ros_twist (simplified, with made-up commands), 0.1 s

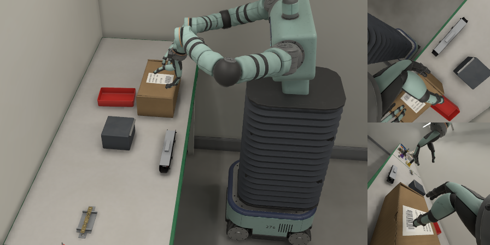R 521 20 168, 23 40 -89, 42 78 46, 62, tips 13 1 106, 18 74 108, 3 76 107. L 527 228 239, 81 0 -59, 59 -1 81, 64, tips 13 -2 105, 18 -78 106, 3 -78 106. Base. Camera 280 1711 1270, 8 -76 -64, -99 -11 0

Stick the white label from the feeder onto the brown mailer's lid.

right_twist: {linear: {x: -0.051, y: -0.033, z: 0.113}, angular: {x: 0.20, y: -0.14, z: -0.62}}
right_gripper: {position: 0.073}
right_thumb: {thumb_x: 0.000, thumb_y: 0.000, thumb_z: 0.000}
right_index: {index_x: 0.000, index_y: 0.000, index_z: 0.000}
right_middle: {middle_x: 0.004, middle_y: 0.015, middle_z: -0.005}
left_twist: {linear: {x: 0.000, y: 0.000, z: 0.000}, angular: {x: 0.00, y: 0.00, z: 0.00}}
left_gripper: {position: 0.075}
left_thumb: {thumb_x: 0.000, thumb_y: 0.010, thumb_z: 0.001}
left_index: {index_x: 0.000, index_y: 0.000, index_z: 0.000}
left_middle: {middle_x: 0.000, middle_y: 0.000, middle_z: 0.000}
cmd_vel: {linear: {x: 0.000, y: 0.000}, angular: {z: 0.00}}
